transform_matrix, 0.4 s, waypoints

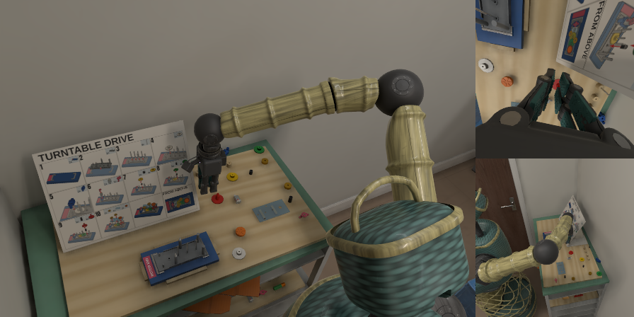R 658 79 129, 0 0 -100, 100 -5 0, 12. Camera -80 359 1059, 63 -32 -71, -37 -92 8
matrix: 0.051 0.999 -0.002 0.658 0.999 -0.051 0.004 0.079 0.004 -0.002 -1.000 0.129; gripper: 0.012

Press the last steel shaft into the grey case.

matrix: -0.050 0.999 0.002 0.759 0.999 0.050 0.000 0.036 0.000 0.002 -1.000 0.128; gripper: 0.021
